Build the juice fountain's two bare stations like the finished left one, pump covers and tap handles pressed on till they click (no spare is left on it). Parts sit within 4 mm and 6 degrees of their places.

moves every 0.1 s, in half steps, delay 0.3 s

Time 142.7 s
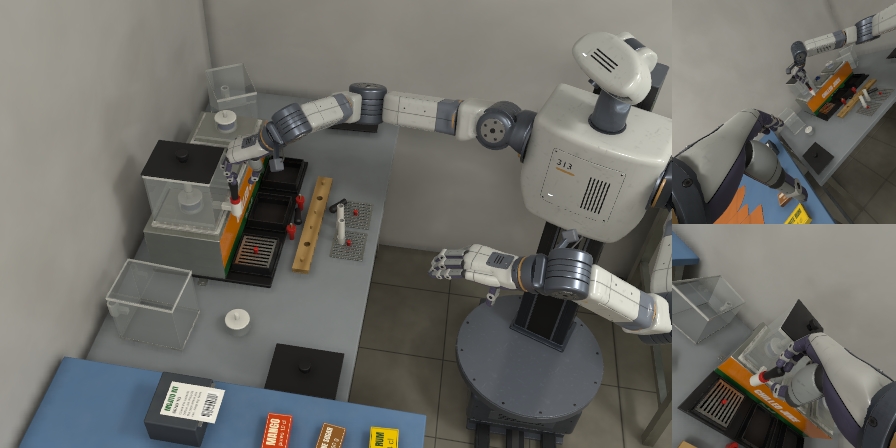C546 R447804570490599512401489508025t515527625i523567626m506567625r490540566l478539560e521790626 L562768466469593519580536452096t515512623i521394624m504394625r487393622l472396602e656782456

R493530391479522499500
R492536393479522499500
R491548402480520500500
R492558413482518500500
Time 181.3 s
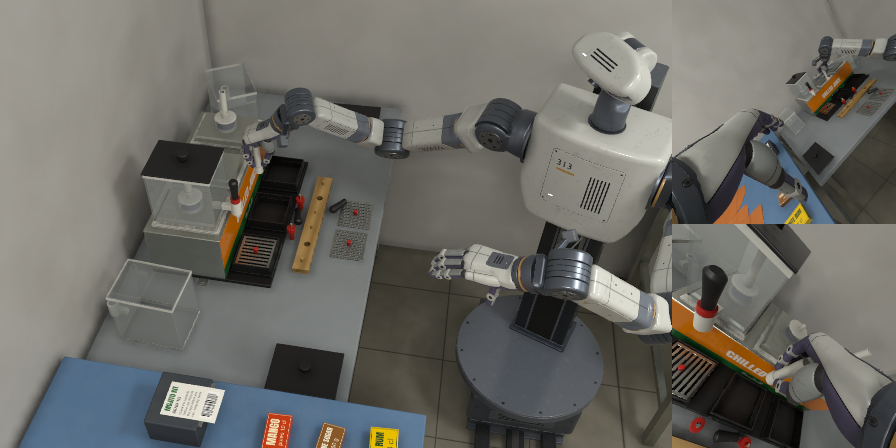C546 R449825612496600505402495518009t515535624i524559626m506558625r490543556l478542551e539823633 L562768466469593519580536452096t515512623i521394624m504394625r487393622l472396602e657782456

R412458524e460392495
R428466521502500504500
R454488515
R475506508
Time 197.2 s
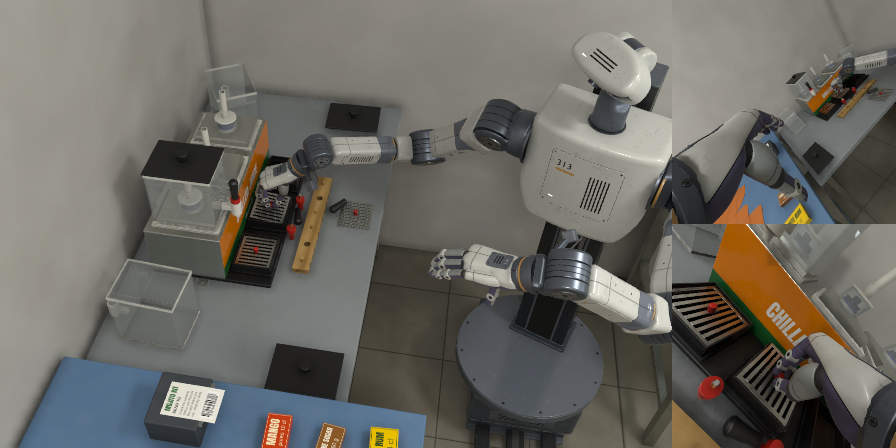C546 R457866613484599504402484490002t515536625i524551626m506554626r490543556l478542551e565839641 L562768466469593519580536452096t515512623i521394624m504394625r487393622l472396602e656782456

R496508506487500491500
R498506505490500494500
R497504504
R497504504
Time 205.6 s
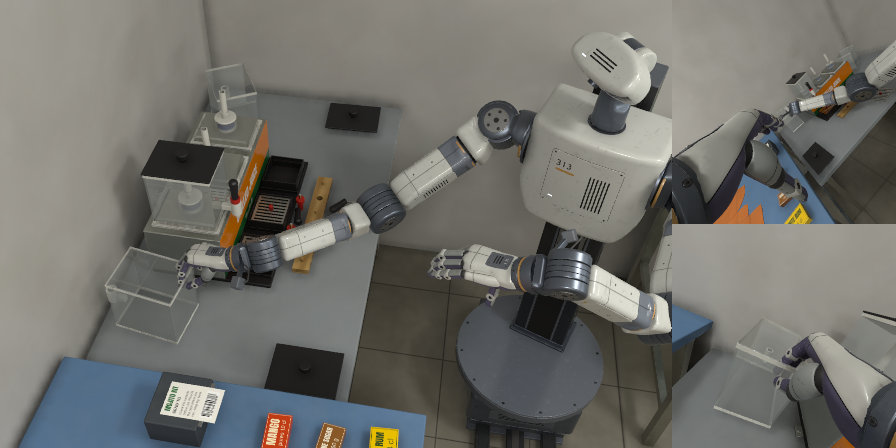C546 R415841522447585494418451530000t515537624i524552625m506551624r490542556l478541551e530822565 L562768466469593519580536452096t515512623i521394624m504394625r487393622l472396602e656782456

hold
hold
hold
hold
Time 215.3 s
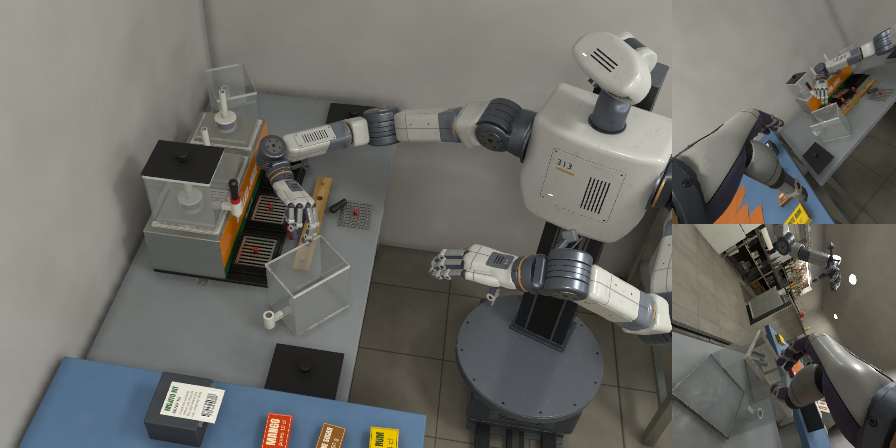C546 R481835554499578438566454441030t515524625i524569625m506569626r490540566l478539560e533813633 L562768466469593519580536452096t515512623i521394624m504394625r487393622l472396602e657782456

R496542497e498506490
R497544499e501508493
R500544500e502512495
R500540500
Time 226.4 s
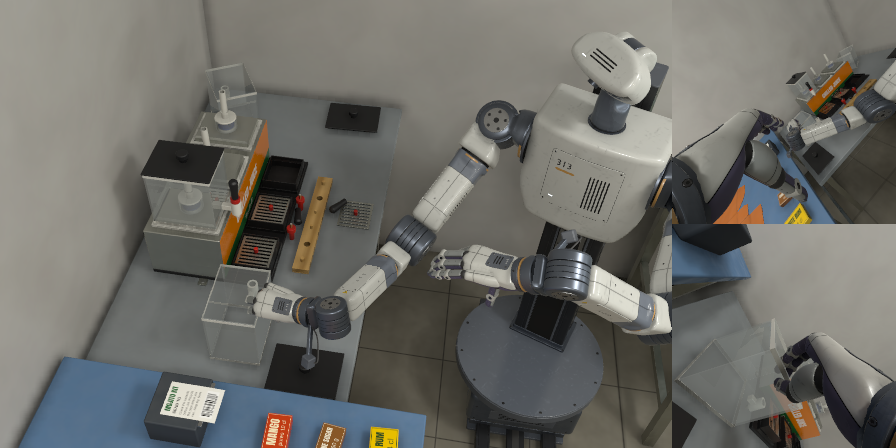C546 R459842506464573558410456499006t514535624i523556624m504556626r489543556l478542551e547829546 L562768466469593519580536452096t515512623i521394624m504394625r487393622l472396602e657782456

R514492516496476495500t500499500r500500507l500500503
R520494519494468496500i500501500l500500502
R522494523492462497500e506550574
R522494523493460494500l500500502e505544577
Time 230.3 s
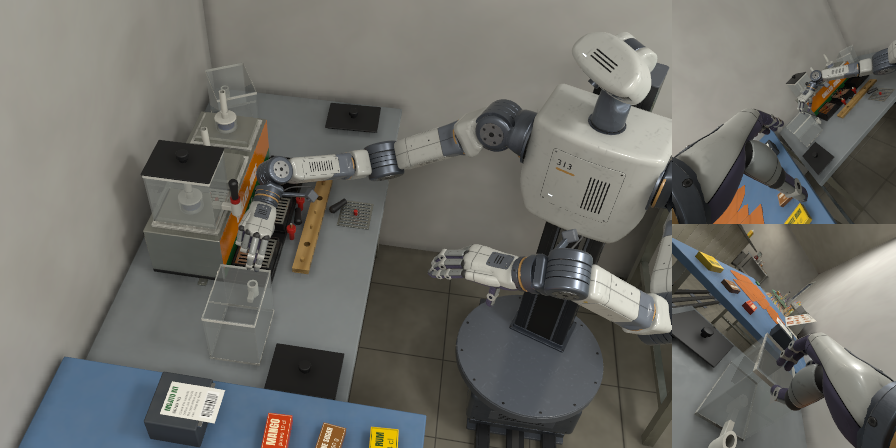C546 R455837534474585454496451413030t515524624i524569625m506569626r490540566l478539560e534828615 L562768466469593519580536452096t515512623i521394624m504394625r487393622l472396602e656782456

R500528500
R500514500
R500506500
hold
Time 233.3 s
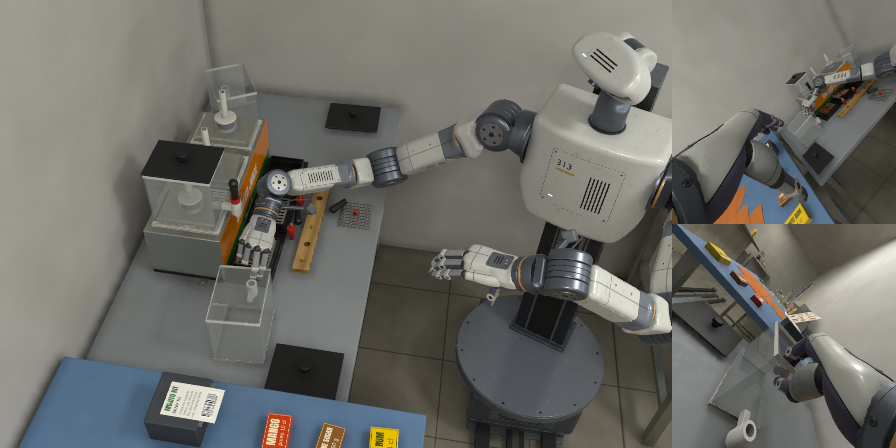C546 R454847534474585454496451413000t515537624i524552624m509552625r490540560l479540555e536832613 L562768466469593519580536452096t515512623i521394624m504394625r487393622l472396602e656782456

R501476502
R501466502m497488494r499501499l500501499
R501466502
R502472499497498499500e494488505
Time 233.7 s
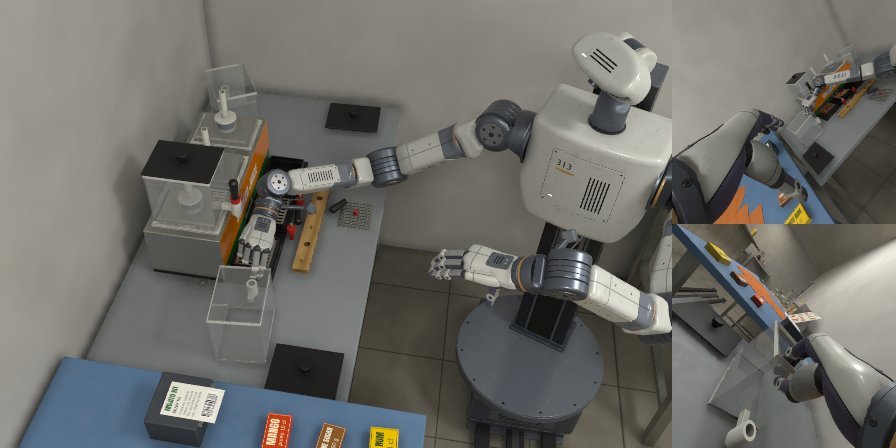C546 R454847534474585454496452413000t515537624i523552625m509552625r490541557l479540552e536832613 L562768466469593519580536452096t515512623i521394624m504394625r487393622l472396602e656782456

R500480500m496487493r500502499l500501499e495490504
R500490500496500500500e499496503
hold
Rt503520492i499496498m496487491
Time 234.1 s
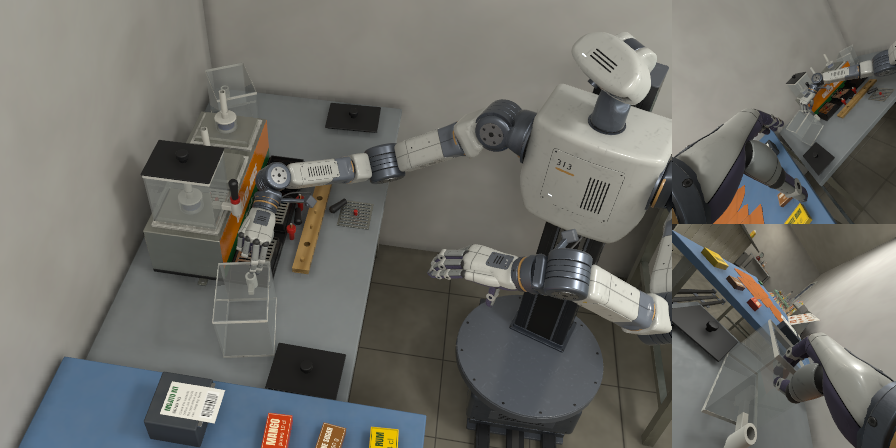C546 R454841534475585454497451413000t515537624i523552624m509552626r490541556l478541552e535830614 L562768466469593519580536452096t515512623i521394624m504394625r487393622l472396602e656782456

hold
hold
hold
Rt505520493m500488493
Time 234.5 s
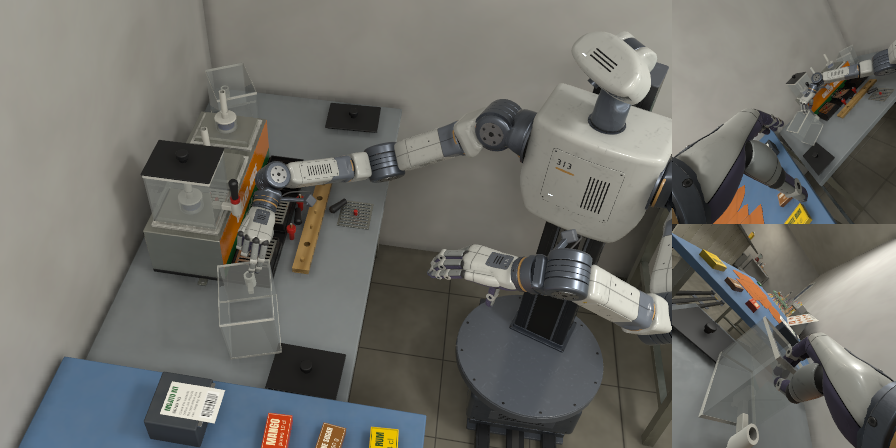C546 R454840534475585453496451413000t514537624i523551624m507553626r490543556l478541551e534829615 L562768466469593519580536452096t515512623i521394624m504394625r487393622l472396602e657782456

hold
hold
R498482501498508501500
R495466503496518502500
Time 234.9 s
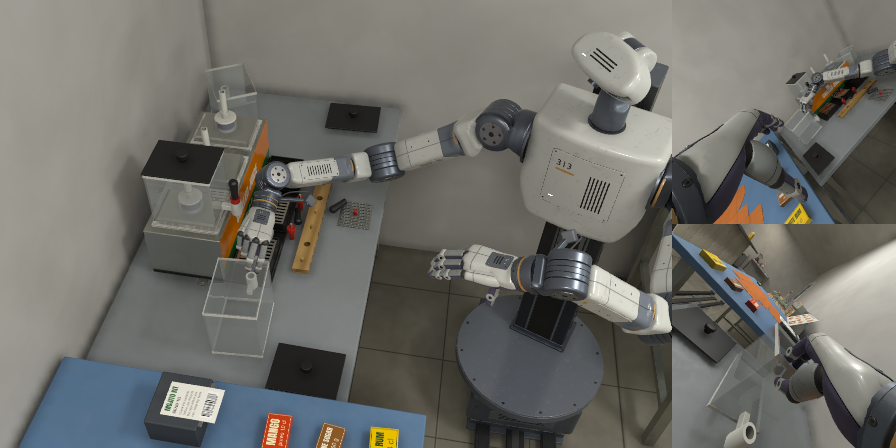C546 R454841534475585453496450413000t514537624i523552624m503552625r490543556l478541551e534829614 L562768466469593519580536452096t515512623i521394624m504394625r487393622l472396602e657782456

R488446503494528501500
R486436502494534501500
R483428501494538501500
R483426501494540501500t503520492i499494498
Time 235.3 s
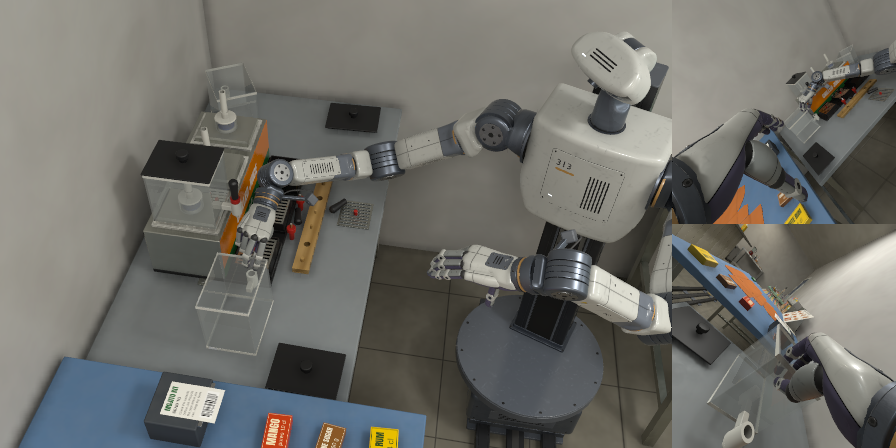C546 R453837534471584454490450414000t515537624i523552624m501551625r490543556l478541551e535829616 L562768466469593519580536452096t515512623i521394624m504394625r487393622l472396602e657782456

R483428501494540501500
R483428501494540501500
R483428501493540499500
R483428501493540499500t502520492m504488493
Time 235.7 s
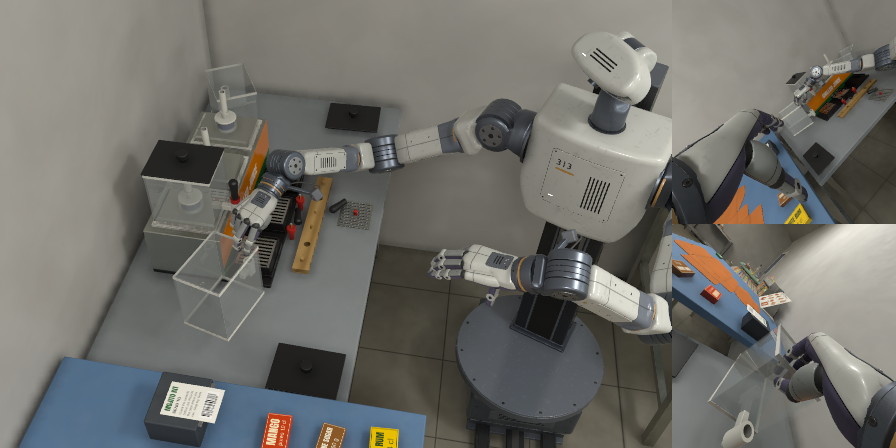C546 R449823535461583460468447421000t515537624i523553624m502551625r490543556l478541551e534826620 L562768466469593519580536452096t515512623i521394624m504394625r487393622l472396602e657782456

R483426501494542501500
R481426502494542501500
R483426501492542502500e476488449
R481428502494540501500e474484446
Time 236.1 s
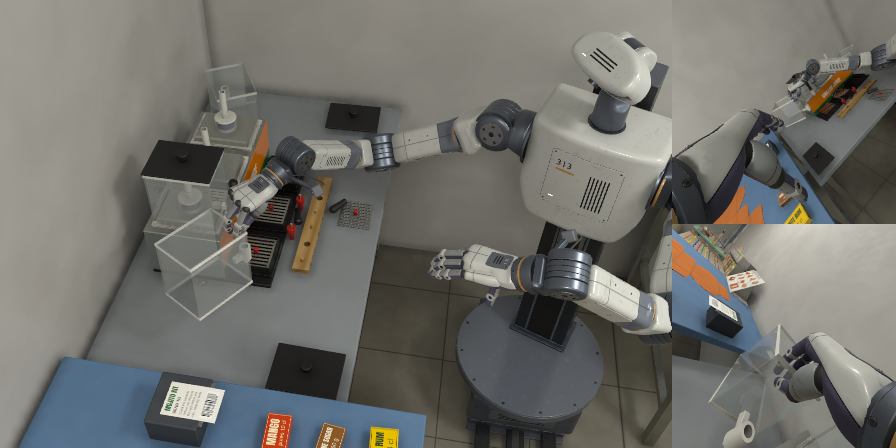C546 R445810536452582469448445435000t514537624i523552624m501551625r490543556l478541551e532823618 L562768466469593519580536452096t515512623i521394624m504394625r487393622l472396602e657782456

R482428500494540501500
R480428500494540501500
R482428500495540503500t501520492i499493498
R481428502496540502500
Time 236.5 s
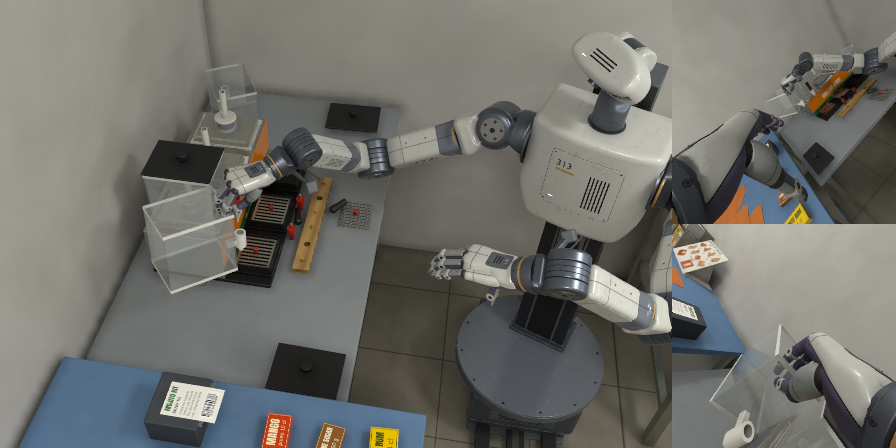C546 R441796536446582480431444454000t514537624i523552624m502551625r490543556l478541551e527821609 L562768466469593519580536452096t515512623i521394624m504394625r487393622l472396602e657782456

R481428502496540500500
R480428500494540501500
R480426500494542501500
R482428500495540503500t501520492m503487492
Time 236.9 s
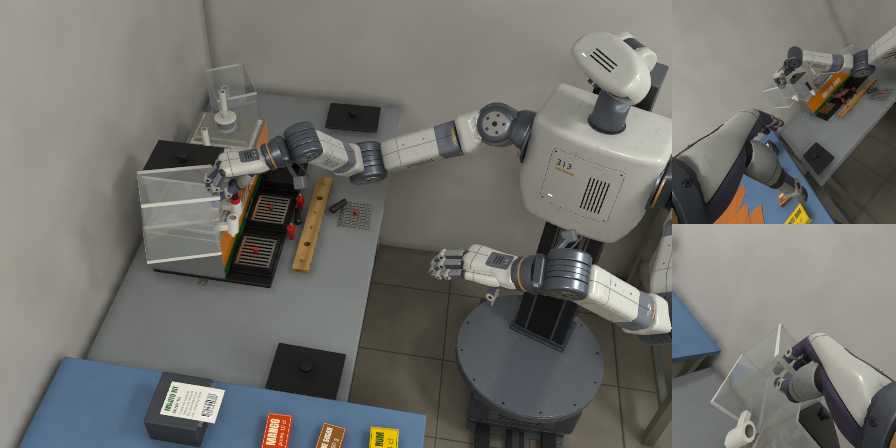C546 R437782537443582493421443476000t514537624i523552625m502550625r490543556l478541551e521814597 L562768466469593519580536452096t515512623i521394624m504394625r487393622l472396602e656782456

R483432501496536502500
R484442503498530501500i498493497m502488493
R480446514499522503500m500491495
R475446527501516502500i498494497m498492496
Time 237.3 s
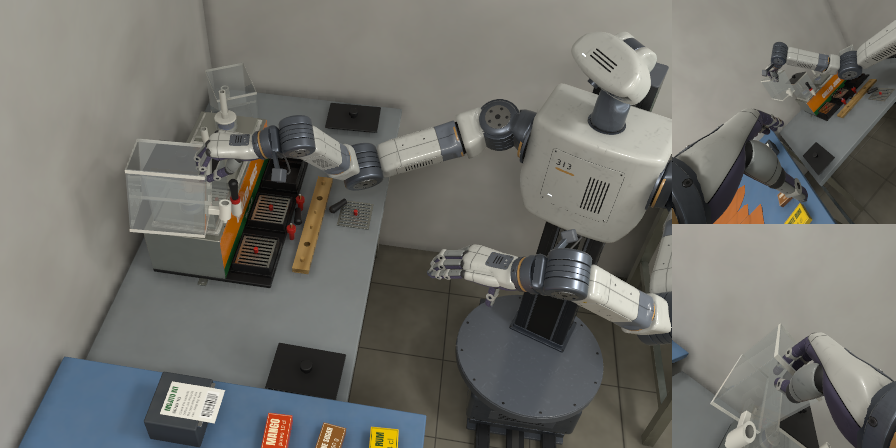C546 R433768538444582506418443501000t514536624i524552625m504550625r490543556l478541551e517803582 L562768466469593519580536452096t515512623i521394624m504394625r487393622l472396602e656782456

R472448544504510503500
R475450558505506502500
R484456569505504502500t502520492i499496499m499487492
R497460579505504502500
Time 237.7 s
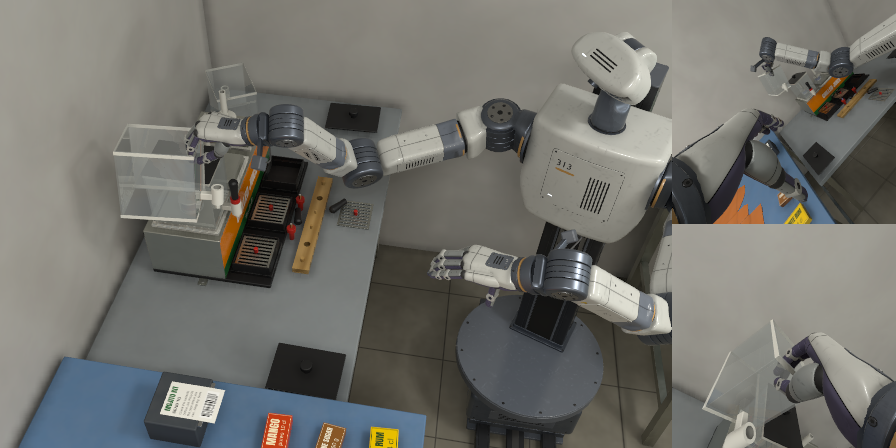C546 R429758541446583514418444514000t514537624i523551624m507552626r490543556l478541551e516792573 L562768466469593519580536452096t515512623i521394624m504394625r487393622l472396602e656782456

R511466590508504503500t504520492m500484490
R517468602510504502500
R521478610512506503500i499494497e495506582
R521492614512506501500m498491495e499512591
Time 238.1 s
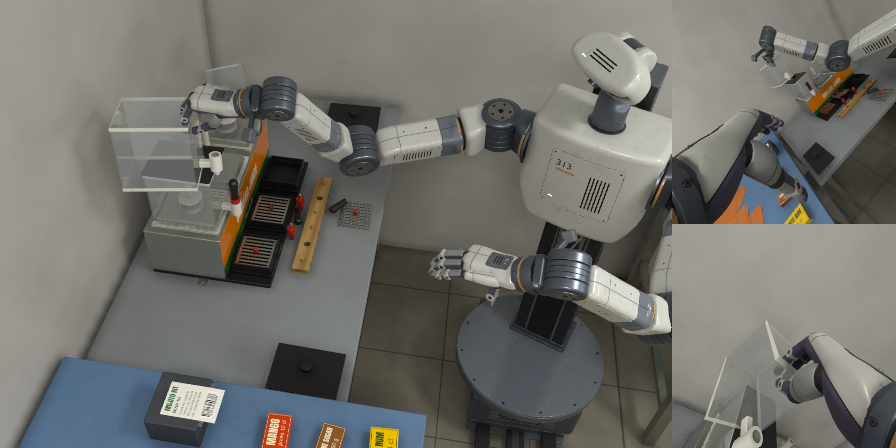C546 R426750556446582518419444514001t511537624i523552625m502552626r490543556l478541551e514786577 L562768466469593519580536452096t515512623i521394624m504394625r487393622l472396602e657782456

R522508611512506501500
R522518611512506501500
R521524605512506501500i499495499m499487492
R518524600512506501500
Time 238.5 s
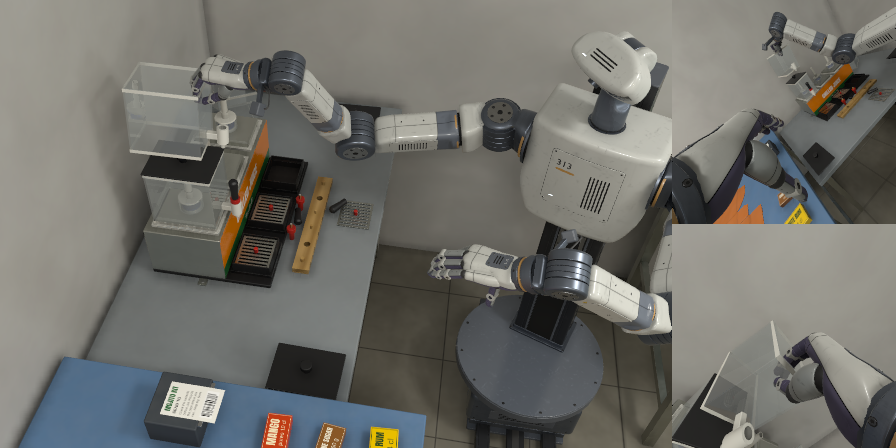C546 R430747578447580526419442513000t514537624i523551624m507552626r490543556l478541551e513787592 L562768466469593519580536452096t515512623i521394624m504394625r487393622l472396602e657782456

R517530587511506499500
R516538572509506500500
R513546551507504501500
R512548534507504501500t505520492i499496498
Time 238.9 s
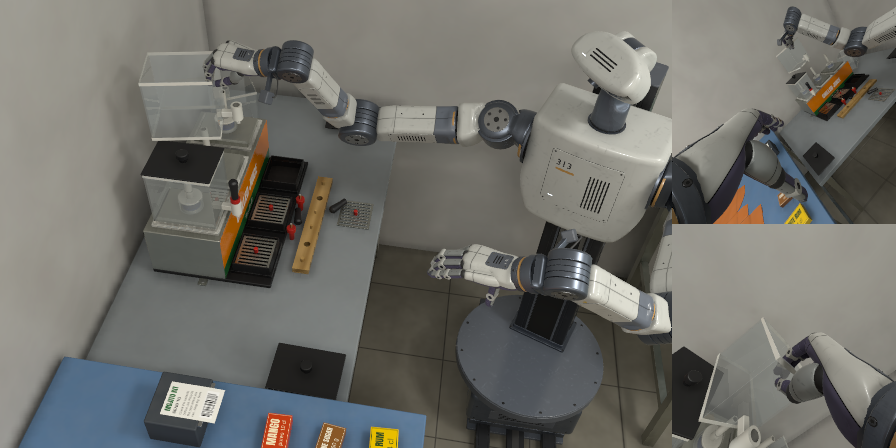C546 R433752599448578534420441512000t513537623i523552625m508553626r490543556l478541551e517793611 L562768466469593519580536452096t515512623i521394624m504394625r487393622l472396602e657782456

R515552513
R519558498504502500500
R515568490503502501500
R509578491
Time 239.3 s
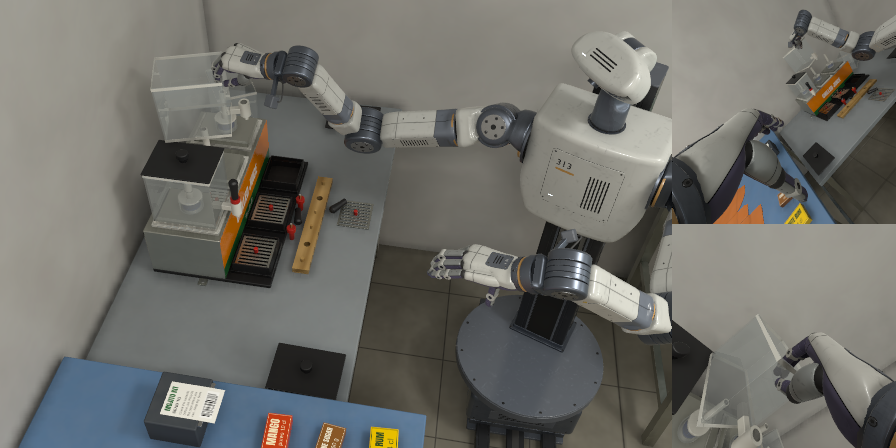C546 R436761609449577539420441511000t513537623i523550624m509553626r490543556l478541551e521803616 L562768466469593519580536452096t515512623i521394624m504394625r487393622l472396602e657782456

R502586495
R501582497
R502578499e536556501
R504576498
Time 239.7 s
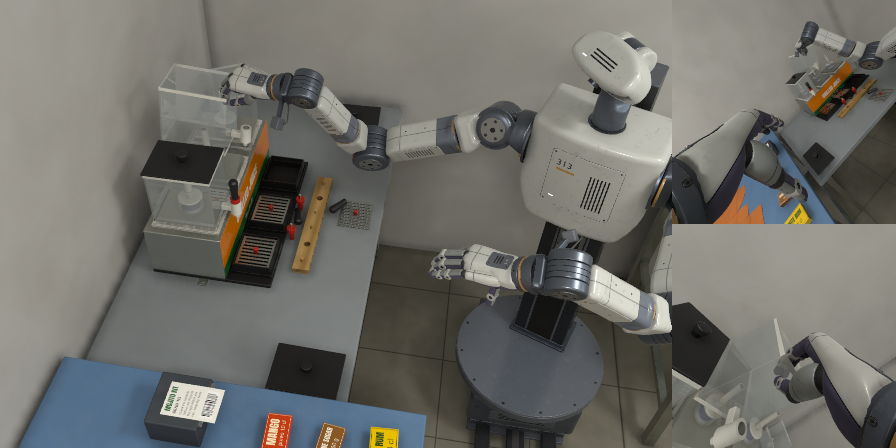C546 R438776607450576541420441511000t515538623i523552624m509552626r490543556l478541551e525816613 L562768466469593519580536452096t515512623i521394624m504394625r487393622l472396602e657782456

R502574499t503518493m496486491
R500564500
R500542500
R502516499501500502500
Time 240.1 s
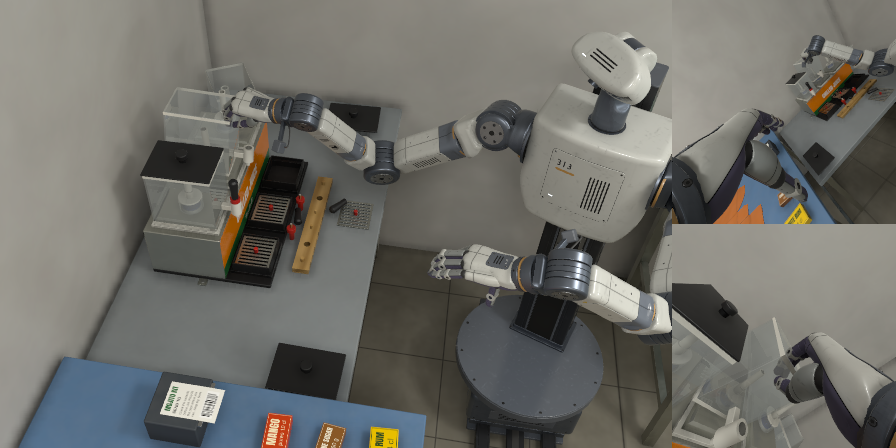C546 R439792607450576541420441511000t515538623i523552624m509552626r490543556l478541551e532827613 L562768466469593519580536452096t515512623i521394624m504394625r487393622l472396602e657782456

hold
R502498499
hold
hold
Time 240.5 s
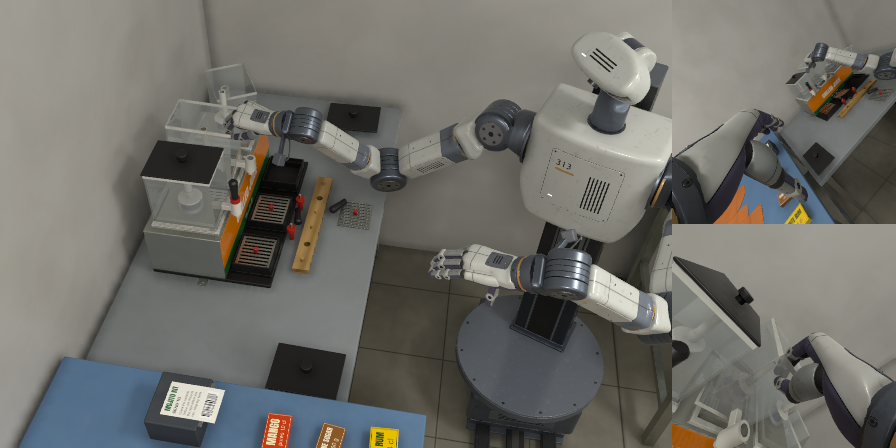C546 R438800608450576541420441511000t515538623i523552624m509552625r490543556l478541551e537833612 L562768466469593519580536452096t515512623i521394624m504394625r487393622l472396602e656782456

R502496499
Ri499496499m496485490
hold
hold
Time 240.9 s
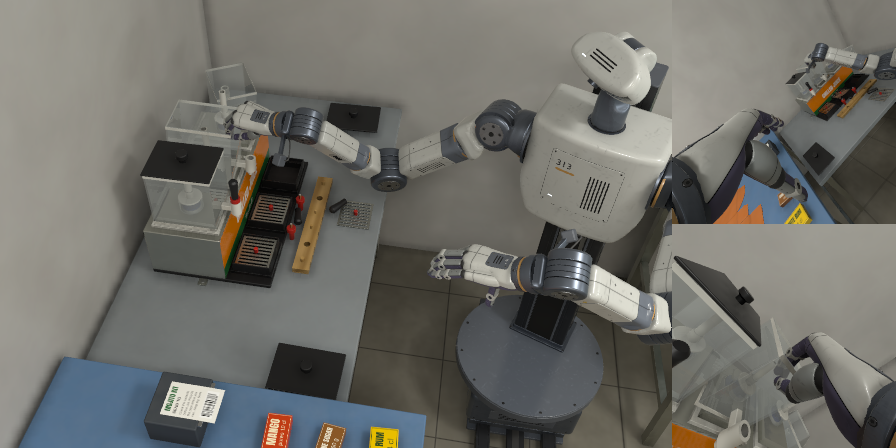C546 R438800608450576541420441511000t515538623i523552624m509552625r490543556l478541551e537833612 L562768466469593519580536452096t515512623i521394624m504394625r487393622l472396602e656782456

hold
hold
R502496499
hold
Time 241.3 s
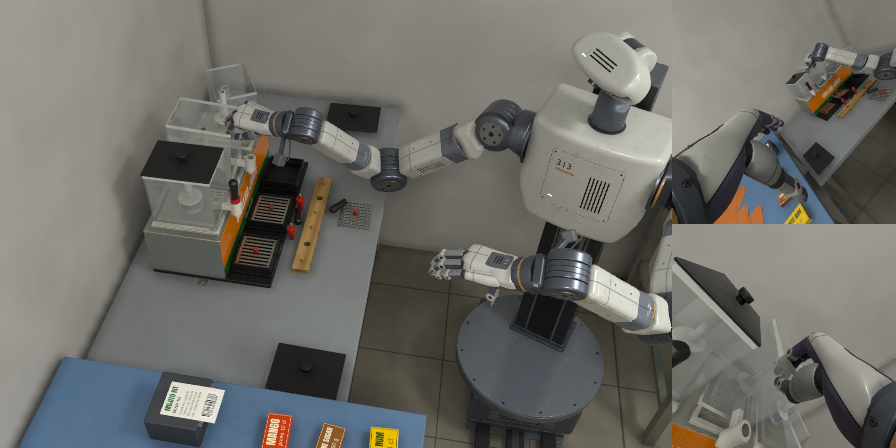C546 R438800607450576541420441511000t514538623i523552625m506552625r490543556l478541551e537833612 L562768466469593519580536452096t515512623i521394624m504394625r487393622l472396602e656782456

hold
R502496499506500499500
R501496497510502498500
R501498497512502497500
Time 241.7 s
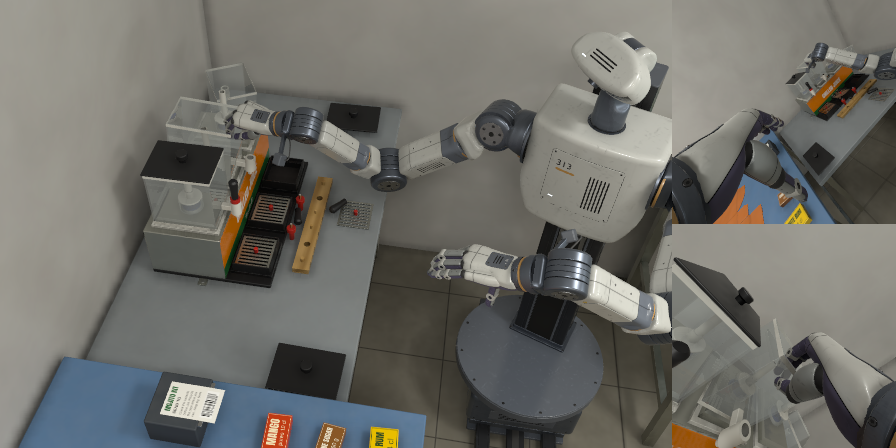C546 R439800607450576541420441511000t514538623i523552625m506552625r490543556l478541551e537833612 L562768466469593519580536452096t515512623i521394624m504394625r487393622l472396602e656782456

R501500497512504497500
R501500497512502497500
R500498496512502497500
R501498497510502498500
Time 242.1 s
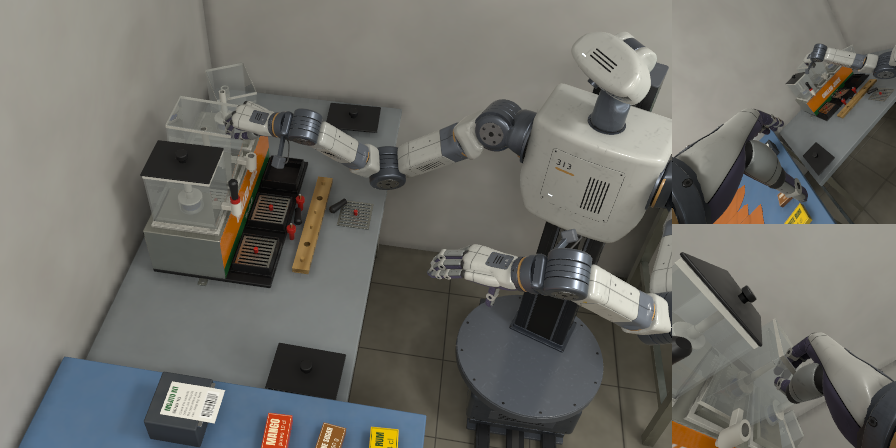C546 R439800607452575546418443508000t514538623i523552625m506552625r490543556l478541551e536832612 L562768466469593519580536452096t515512623i521394624m504394625r487393622l472396602e656782456

Rt505518493m499484489
hold
hold
hold
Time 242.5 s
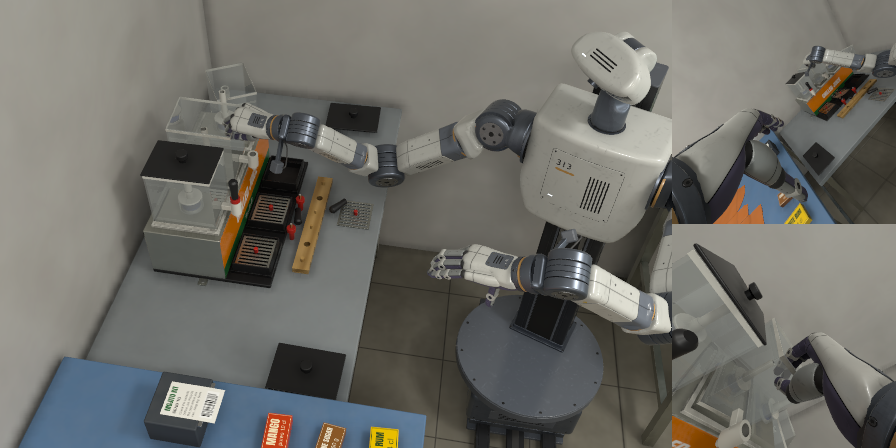C546 R439800607455573552417445506000t514538623i523552625m506552625r490543556l478541551e535831613 L562768466469593519580536452096t515512623i521394624m504394625r487393622l472396602e656782456

hold
hold
R499504498504504503500
R498510496507508506500
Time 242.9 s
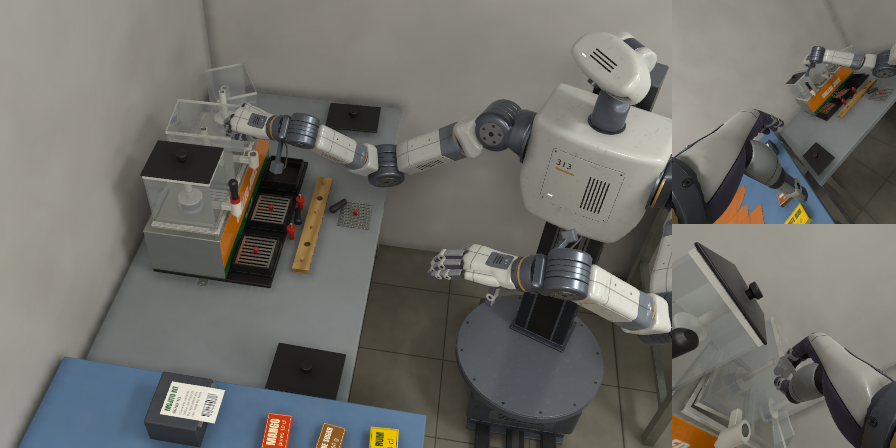C546 R439800607456573552417445506000t515537623i523552625m507552625r490543556l478541551e535831613 L562768466469593519580536452096t515512623i521394624m504394625r487393622l472396602e656782456

R500516496506508504500
R501516497e505504506
R496510502
R492504506
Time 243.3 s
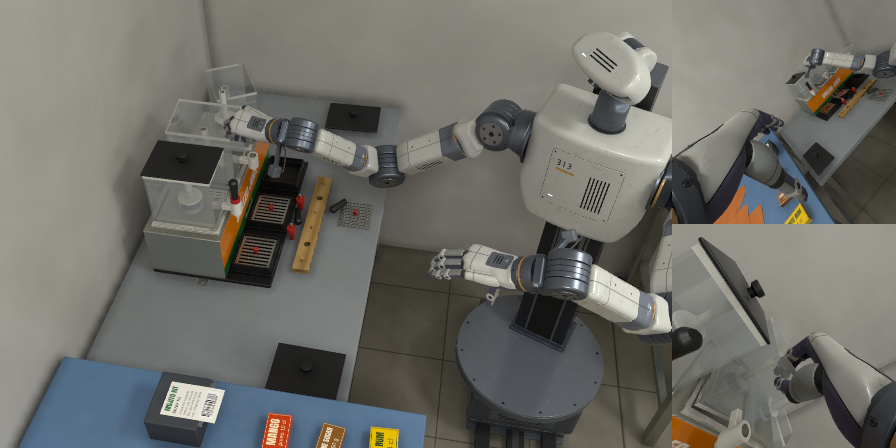C546 R438802607456571555418444507000t515537623i522552625m507553625r490543556l478541551e535831613 L562768466469593519580536452096t515512623i521394624m504394625r487393622l472396602e656782456

R494500507
R500498509i500497499m498483489
R499496512498500501500
R495496513493500499500
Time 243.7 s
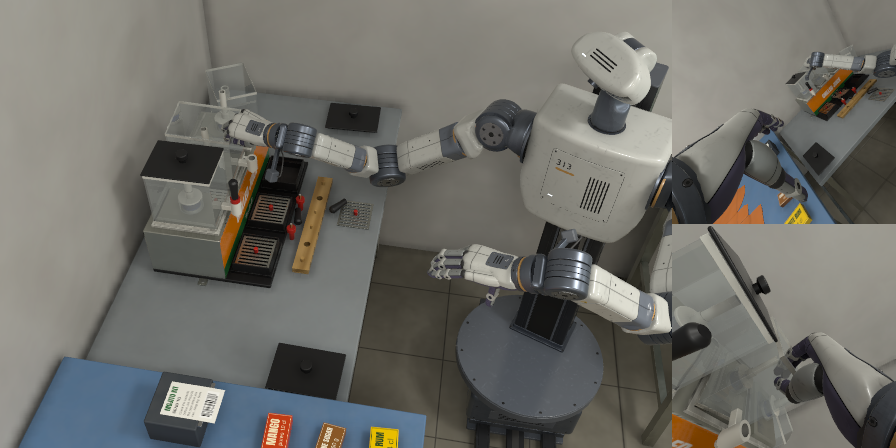C546 R437804607457571555418444508000t515537623i522552625m507553625r490543556l478541551e536831614 L562768466469593519580536452096t515512623i521394624m504394625r487393622l472396602e656782456

R493498514489500496500
R495500513489500496500
R499502507
R503504501
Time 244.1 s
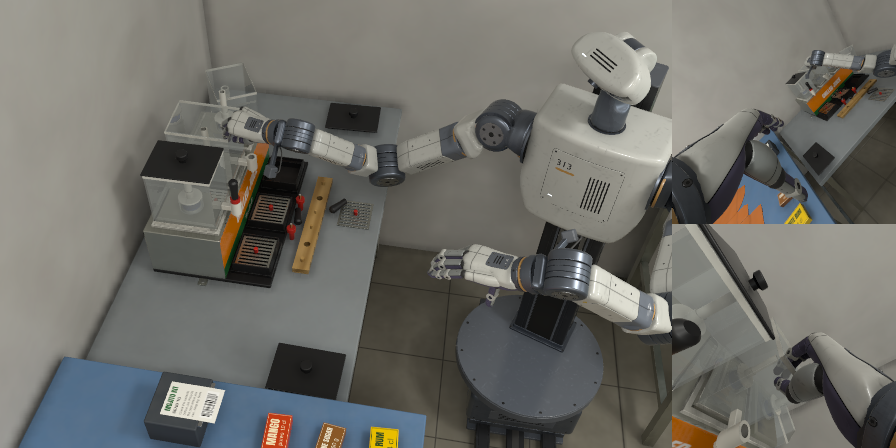C546 R436804610458574553417445510000t515537623i523552625m506552625r490543556l478541551e536831614 L562768466469593519580536452096t515512623i521394624m504394625r487393622l472396602e656782456

R503504496
R503502496
hold
hold
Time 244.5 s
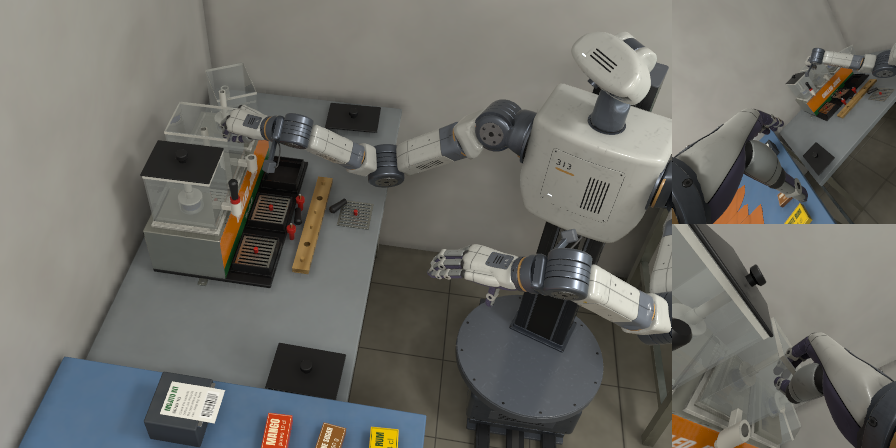C546 R436805611460577550416448512000t515537623i523552625m506552625r490543556l478541551e535831613 L562768466469593519580536452096t515512623i521394624m504394625r487393622l472396602e656782456

hold
R502498499500500500500
hold
R500500500500500500500t502509497i500498499m499491494
R500498500t499500500i500501500m500500501
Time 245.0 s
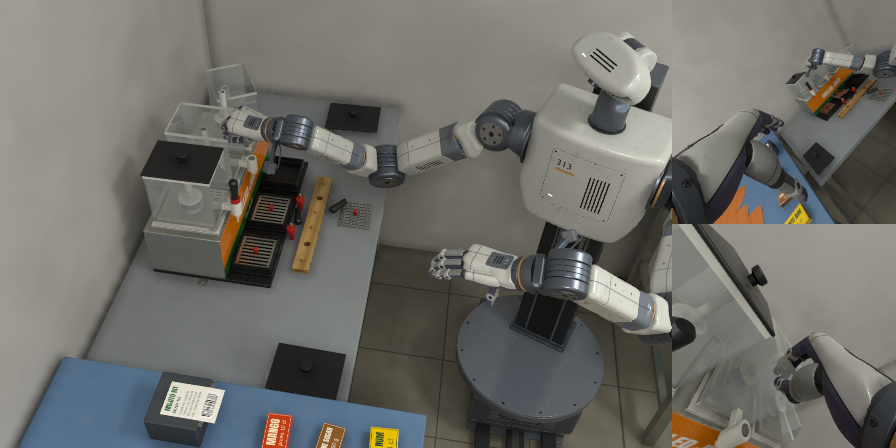C546 R436805610459577550416447512000t514537623i523552625m506552625r490543556l478541551e535831613 L562768466469593519580536452096t515512623i521394624m504394625r487393622l472396602e656782456

R500486500t500498500i500502500m500502500
R502462499t500496500i500504500m500504500
R502448499t501490500i500513500m500514499r500499502l500499501
R506448499t501482500i500518500m500522498r500497503l501498505
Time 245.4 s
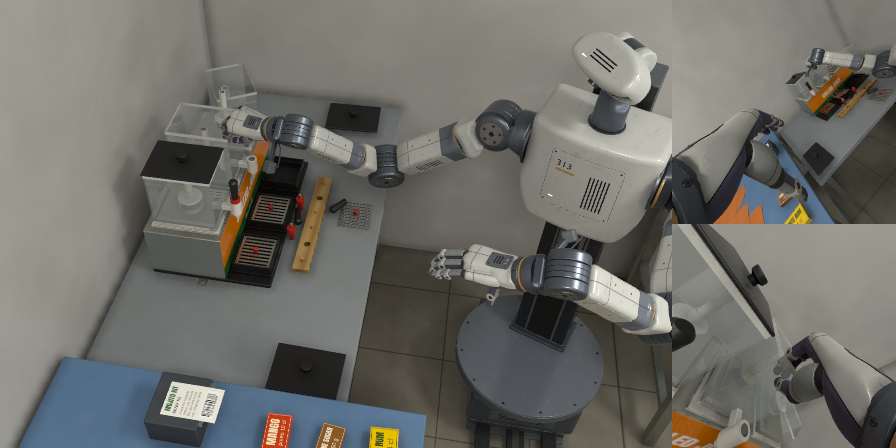C546 R436805610460577550415448512002t514536624i523553625m506554626r490543556l478541551e535831613 L562768466469593519580536452096t515512623i521394624m504394625r487393622l472396602e656782456

R516458497t501488501i500516501m500516500r500499505l500499504
R531470494m500507500r500499503l501498504
R549482490r500501505l500499505
R567486488502498499500t500501500r500499505
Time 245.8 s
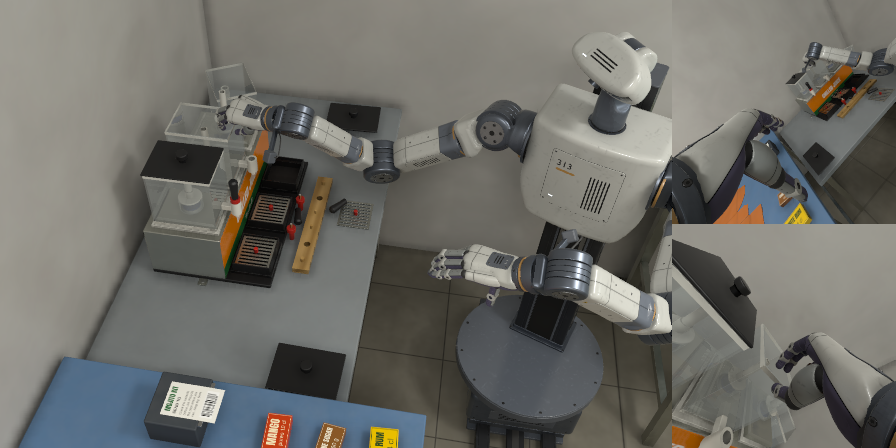C546 R437796610460577550416448512030t515523624i523567625m506570625r490541558l478540553e532827613 L562768466469593519580536452096t515512623i521394624m504394625r487393622l472396602e656782456

R571492486502494499500r500499505l500501503e520522510
R557502491503490496500l501500501
R539516493502486495500
R523528493503480492500
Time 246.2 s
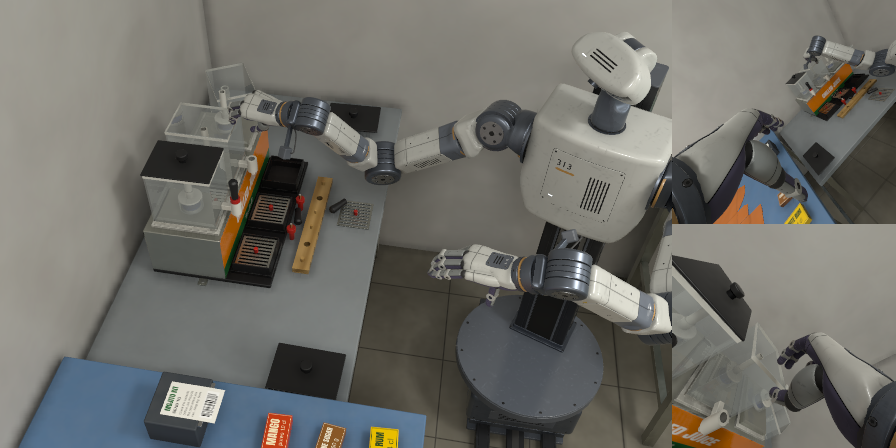C546 R448792608459576550416447511037t515521624i523572626m506573625r490541564l478539559e533828613 L562768466469593519580536452096t515512623i521394624m504394625r487393622l472396602e656782456

R516538492504472489500
R514544493505466487500
R515550495507464486500
R514550496507462488500
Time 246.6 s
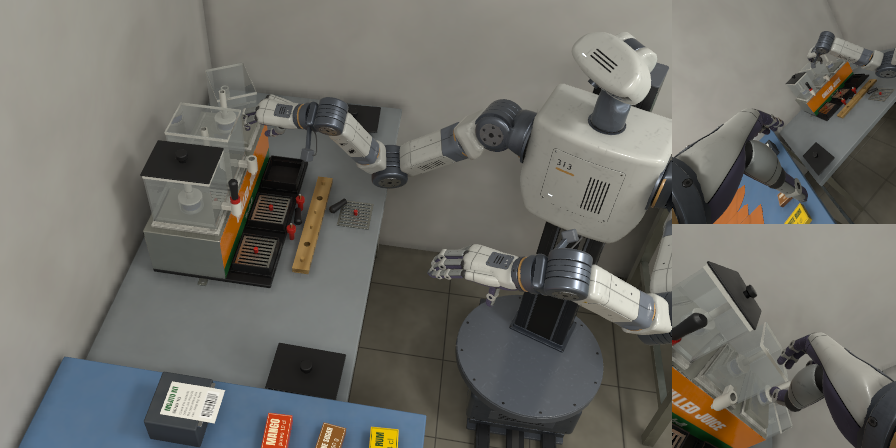C546 R455795606456577546413450500037t515521624i523572626m506573625r490540566l479539559e538833615 L562768466469593519580536452096t515512623i521394624m504394625r487393622l472396602e656782456

R513552494506462488500
R514550493505462487500
R514550493505462487500
R514550493507462486500
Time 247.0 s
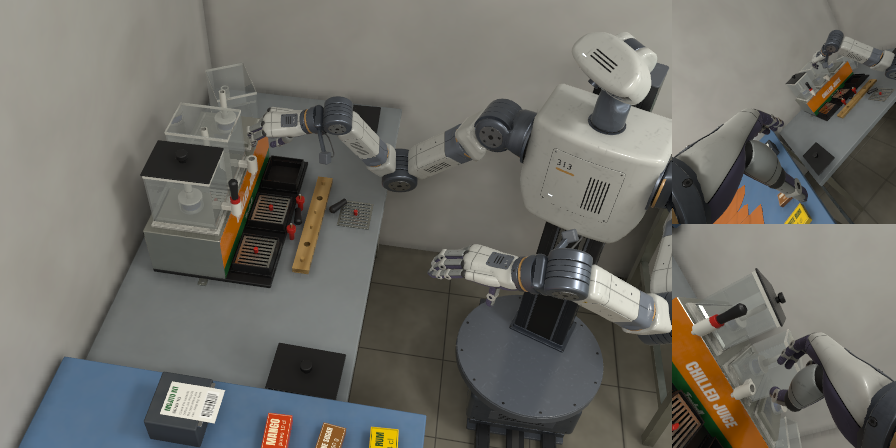C546 R458805605452579538412459476037t515521624i523572626m506573625r490540566l479539559e545839618 L562768466469593519580536452096t515512623i521394624m504394625r487393622l472396602e656782456

R514550493507462486500
R513550494505462487500e530504530
R514550496506464488500
R514550496506464488500
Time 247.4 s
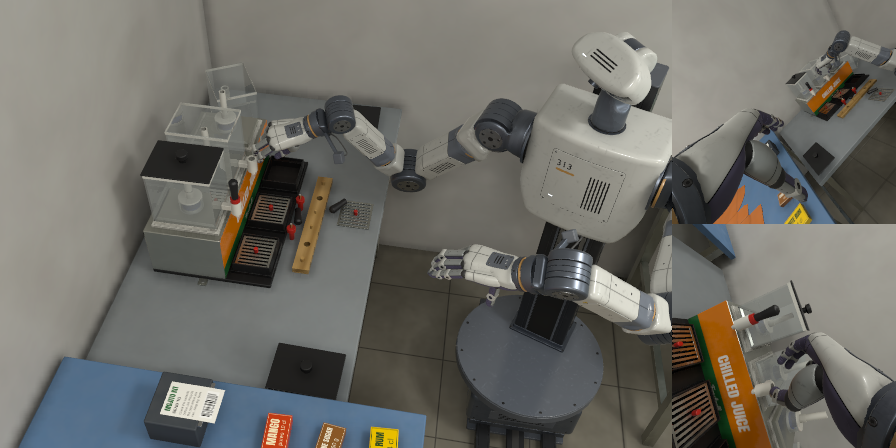C546 R460815603451582529418468452037t515521624i523572626m506573625r490540566l479539559e552843622 L562768466469593519580536452096t515512623i521394624m504394625r487393622l472396602e656782456

R514550493505462487500
R513548494505462487500
R513550494505462487500
R513550494507464488500
